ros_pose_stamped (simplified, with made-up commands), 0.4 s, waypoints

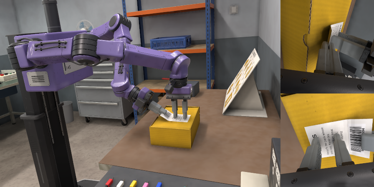R 634 -97 92, 0 0 -100, -100 9 0, 28. L 562 -90 99, 85 -7 -53, 52 -5 85, 0. Base. Camera 762 -973 443, -30 91 -27, 95 29 -9
right_pose: {position: {x: 0.6338, y: -0.0973, z: 0.0924}, orientation: {x: 0.676, y: -0.737, z: 0.000, w: 0.000}}
right_gripper: {position: 0.0280}
left_pose: {position: {x: 0.5620, y: -0.0903, z: 0.0992}, orientation: {x: 0.643, y: 0.591, z: 0.330, w: 0.358}}
left_gripper: {position: 0.0004}
base: {forward: 0.0000, left: 0.0000, turn_left: 0.000}

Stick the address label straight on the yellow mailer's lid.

right_pose: {position: {x: 0.6340, y: -0.0975, z: 0.0817}, orientation: {x: 0.676, y: -0.737, z: 0.000, w: -0.001}}
left_pose: {position: {x: 0.5619, y: -0.0907, z: 0.0993}, orientation: {x: 0.644, y: 0.591, z: 0.330, w: 0.358}}
left_gripper: {position: 0.0003}
